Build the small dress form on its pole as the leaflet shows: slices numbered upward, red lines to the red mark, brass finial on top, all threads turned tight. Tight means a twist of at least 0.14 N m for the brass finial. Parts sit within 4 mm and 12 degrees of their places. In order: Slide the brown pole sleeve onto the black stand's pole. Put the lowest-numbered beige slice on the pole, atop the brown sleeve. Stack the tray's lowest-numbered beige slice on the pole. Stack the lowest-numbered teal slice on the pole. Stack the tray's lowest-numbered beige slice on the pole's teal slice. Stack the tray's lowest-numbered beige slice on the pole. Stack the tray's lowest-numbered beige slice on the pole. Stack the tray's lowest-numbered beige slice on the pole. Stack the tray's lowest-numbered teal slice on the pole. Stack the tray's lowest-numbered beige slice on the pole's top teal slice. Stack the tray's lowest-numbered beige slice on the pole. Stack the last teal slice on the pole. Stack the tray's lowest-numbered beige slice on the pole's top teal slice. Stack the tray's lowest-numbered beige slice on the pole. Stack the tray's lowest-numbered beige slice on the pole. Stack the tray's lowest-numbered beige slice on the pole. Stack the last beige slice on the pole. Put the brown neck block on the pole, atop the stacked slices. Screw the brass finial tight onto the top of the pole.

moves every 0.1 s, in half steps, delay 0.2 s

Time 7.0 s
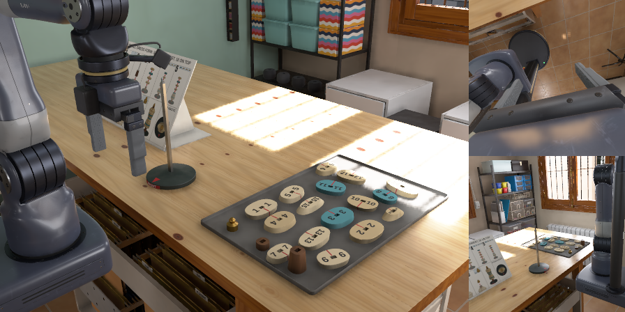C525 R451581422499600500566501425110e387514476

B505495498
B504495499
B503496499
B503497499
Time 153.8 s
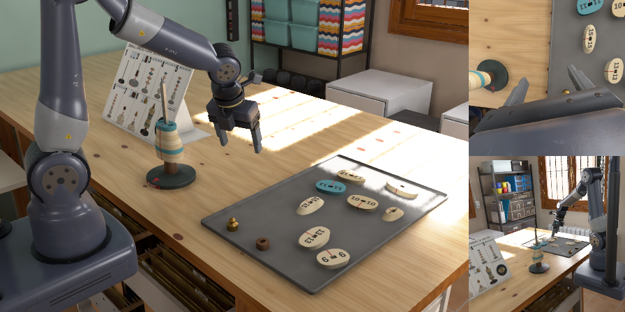C525 R501622516519595524577501436082e428516476

R571514422500588494500
R571514420500588490500
R567514418500586488500
R563514418498584486500
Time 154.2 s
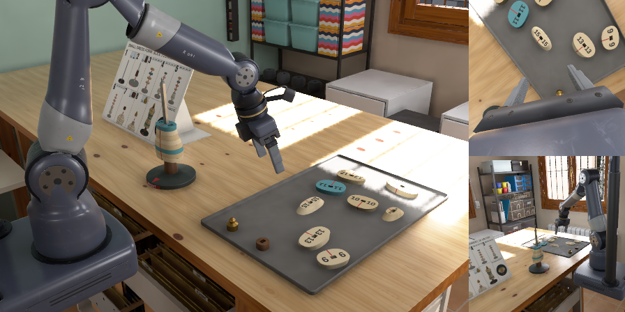C525 R518625500531595506521500402082e436518476

R559516418497580484500
R557520418493580482500
R553532412487580480500
R551546408483580479500
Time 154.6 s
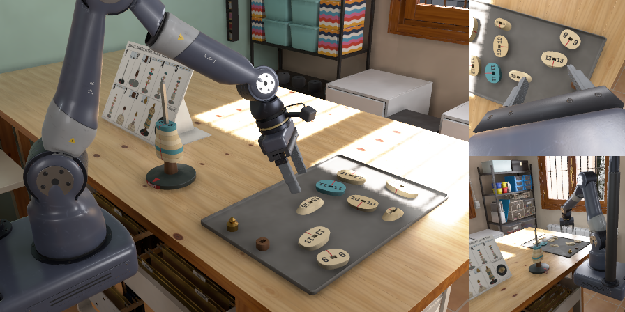C525 R531629482538591483459500409082e446523477

R543556415481574481500
R530560435482560485500
R515554456486542490500
R507540474488526494500
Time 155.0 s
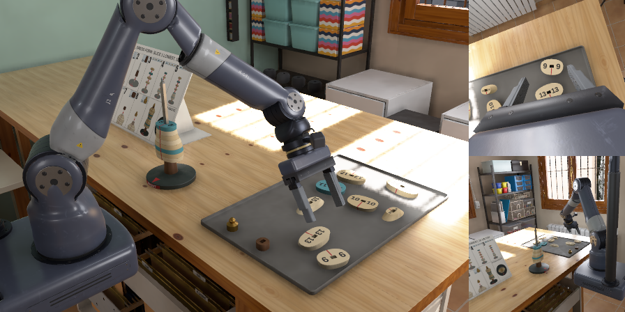C525 R541639464531582452417499445082e464534479

R502526488492514498500
R500516496496508498500
hold
R498502498
